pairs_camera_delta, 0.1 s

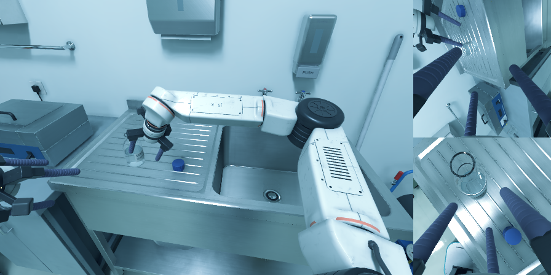R -218 39 706, -41 51 75, 10 -80 59, 93. L -370 102 474, 24 13 96, -20 98 -8, 103. Camera 805, 0 -83 -56

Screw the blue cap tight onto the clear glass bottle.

R: position x=+16 y=+0 z=+1 rotation rx=-1.5 ry=-3.2 rz=-8.2 | L: position x=+0 y=-1 z=+2
